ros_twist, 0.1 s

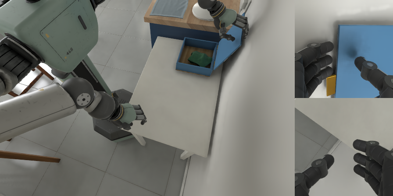R 477 -150 240, 15 21 -97, 55 79 26, 30, tips 0 -25 145, 23 23 147, 0 23 146, -23 23 147. L 711 426 290, 75 14 -65, -64 -12 -76, 34, tips 0 26 145, 23 -25 146, 0 -26 146, -23 -25 146. Base. Camera 665 -262 829, -29 34 -89, 87 49 -10

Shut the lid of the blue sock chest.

right_twist: {linear: {x: -0.003, y: 0.000, z: 0.002}, angular: {x: 0.00, y: 0.00, z: 0.00}}
right_gripper: {position: 0.030}
right_thumb: {thumb_x: 0.000, thumb_y: 0.000, thumb_z: 0.000}
right_index: {index_x: 0.000, index_y: 0.000, index_z: 0.000}
right_middle: {middle_x: 0.000, middle_y: 0.000, middle_z: 0.000}
right_ring: {ring_x: 0.000, ring_y: 0.000, ring_z: 0.000}
left_twist: {linear: {x: -0.007, y: -0.002, z: -0.046}, angular: {x: 0.00, y: 0.00, z: 0.00}}
left_gripper: {position: 0.027}
left_thumb: {thumb_x: 0.000, thumb_y: 0.000, thumb_z: 0.000}
left_index: {index_x: 0.000, index_y: 0.000, index_z: 0.000}
left_middle: {middle_x: 0.000, middle_y: 0.009, middle_z: 0.000}
left_ring: {ring_x: 0.000, ring_y: 0.000, ring_z: 0.000}
cmd_vel: {linear: {x: 0.000, y: 0.000}, angular: {z: 0.00}}
